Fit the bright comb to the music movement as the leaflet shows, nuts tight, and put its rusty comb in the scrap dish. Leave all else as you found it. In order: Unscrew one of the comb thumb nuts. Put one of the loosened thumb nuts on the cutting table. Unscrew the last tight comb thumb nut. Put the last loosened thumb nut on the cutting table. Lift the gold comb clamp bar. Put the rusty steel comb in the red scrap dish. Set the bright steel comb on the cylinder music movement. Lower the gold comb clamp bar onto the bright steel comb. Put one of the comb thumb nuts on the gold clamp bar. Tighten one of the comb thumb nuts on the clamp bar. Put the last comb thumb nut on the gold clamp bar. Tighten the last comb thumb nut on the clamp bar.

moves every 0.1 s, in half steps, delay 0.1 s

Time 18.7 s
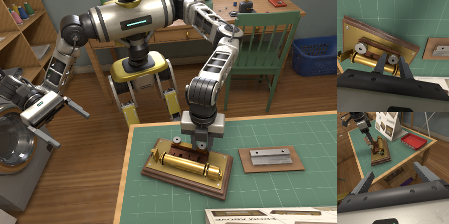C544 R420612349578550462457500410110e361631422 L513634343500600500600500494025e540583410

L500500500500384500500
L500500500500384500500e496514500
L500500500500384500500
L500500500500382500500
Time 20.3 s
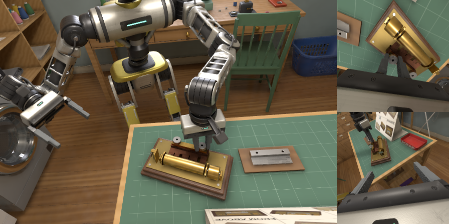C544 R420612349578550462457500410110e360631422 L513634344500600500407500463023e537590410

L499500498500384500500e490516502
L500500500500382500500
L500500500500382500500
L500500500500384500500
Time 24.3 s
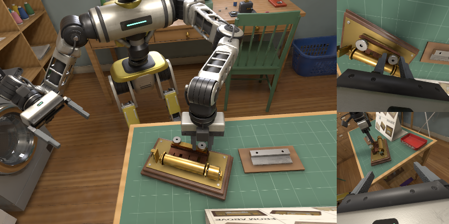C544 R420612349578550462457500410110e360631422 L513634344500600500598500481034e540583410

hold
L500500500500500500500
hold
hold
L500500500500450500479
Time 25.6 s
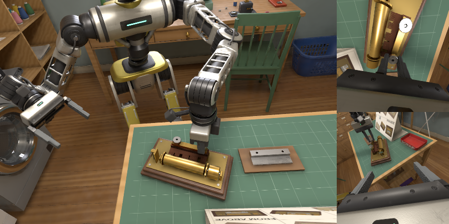C544 R420612349578550462457500410110e361631422 L513634344500600500518500598023e539586410

L500500500500384500500
L499500498500384500500
L499500498500382500500
L499500498498382501500e496516502
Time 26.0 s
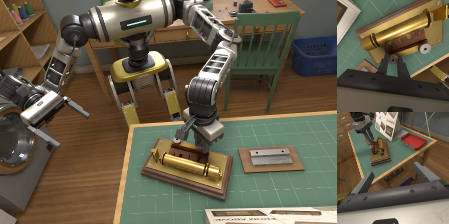C544 R420612349578550462457500410110e361631422 L513634344500600500426500568023e538587410

L499500498498384501500
L499500498500384500500
L499500498500382500500
L499500498498382501500
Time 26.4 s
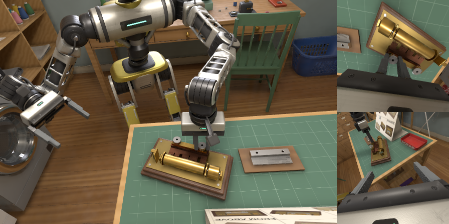C544 R420612349578550462457500410110e360631422 L513634344500600500400500496023e537589410

L499500498500384500500
L499500498500384500500
L499500498498382501500
L499500498500382500500e490516502
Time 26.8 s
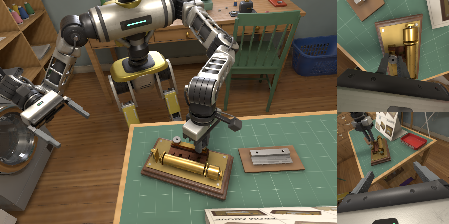C544 R420612349578550462457500410110e360631422 L513634344500600500450500413023e536592411

L500500500500384500500
L500500500500384500500
L500500500500384500500
L500500500500384500500
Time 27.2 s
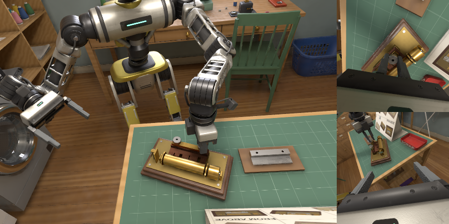C544 R420612349578550462457500410110e360631422 L513634344500600500525500403023e534594410

L500500500500390500500
L500500500500432500500
L500500500500478500500
hold
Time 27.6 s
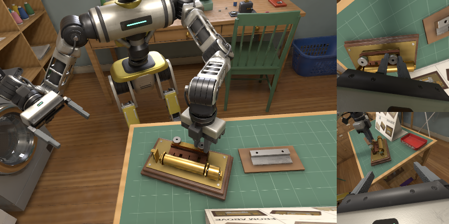C544 R420612349578550462457500410110e360631422 L513634343500600500578500437023e533596411

L500500500500500500500
L500500500500508500511
L500500500500550500500
L500500500500594500500
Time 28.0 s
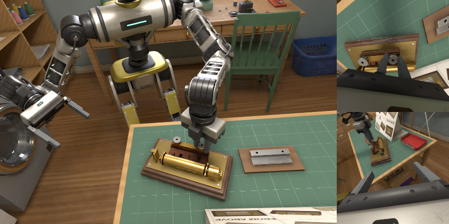C544 R420612349578550462457500410110e360631422 L512634344500600500573500431034e533596411

L500498500500612500500e506490500
L500498500500616500500
L500500500500616500500
L500500500500616500500
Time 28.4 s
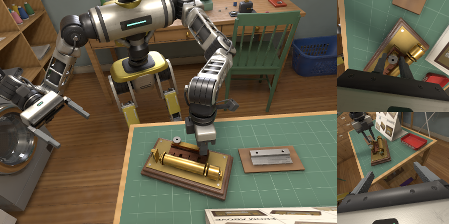C544 R420612349578550462457500410110e361631422 L512633344500600500485500401034e535593410

L502500499498618501500
L500500500498618501500
L500500500500616500500
L500500500500616500500e502494499
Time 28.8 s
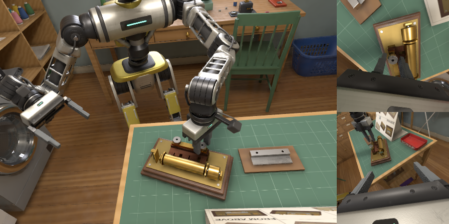C544 R420612349578550462457500410110e361631422 L513633344500600500420500440034e537591411

L500500500500616500500
L500500500500616500500
L500500500500616500500
L500500500500618500500
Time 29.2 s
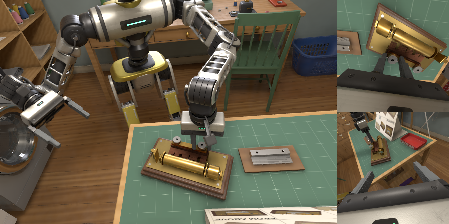C544 R420612349578550462457500410110e361631422 L513633343500600500403500525034e537589410

L500500500500618500500
L500500500500616500500
L500500500498616501500
L500500500498616501500e504498498
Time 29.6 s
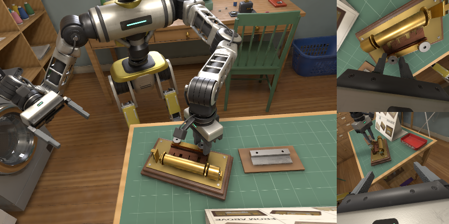C544 R420612349578550462457500410110e361631422 L513633343500600500459500591034e538586410

L500500500500616500500
L500500500502618499500
L500498500500618500500
L500500500500616500500
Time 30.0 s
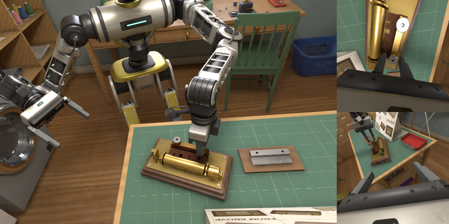C544 R420612349578550462457500410110e360631422 L513633344500600500546500589034e539585410

L502500499500616500500
L500500500500616500500
L500500500500616500500
L500500500500610500500
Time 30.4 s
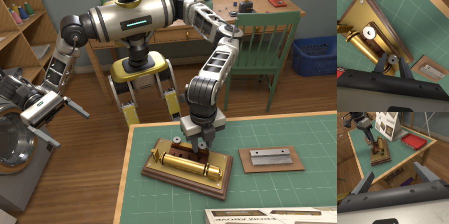C544 R420612349578550462457500410110e360631422 L513634344500600500600500510034e540583410

L500500500500568500500
hold
hold
L500500500500500500500
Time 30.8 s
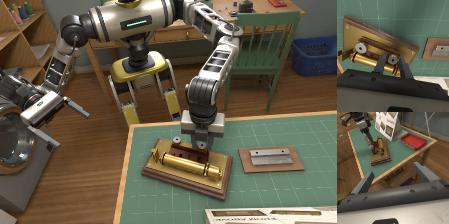C544 R420612349578550462457500410110e360631422 L513633343500600500598500479034e540582410

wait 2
L500500500500450500479e498510501
L500500500500400500500
L500500500500384500500
L500500500500384500500
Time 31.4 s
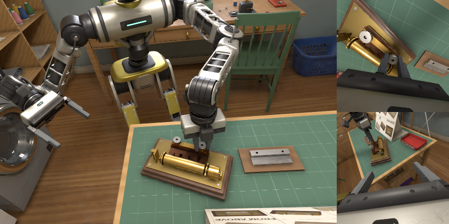C544 R420612349578550462457500410110e360631422 L513633344500600500596500527023e540584410

L500500500500384500500
L500500500500384500500
L500500500500382500500
L500500500500382500500
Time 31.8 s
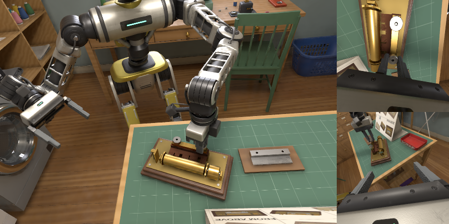C544 R420612349578550462457500410110e360631422 L513633344500600500529500596023e539585410

L500500500500384500500e496512500
L500500500500384500500
L500500500500382500500
L500500500500382500500
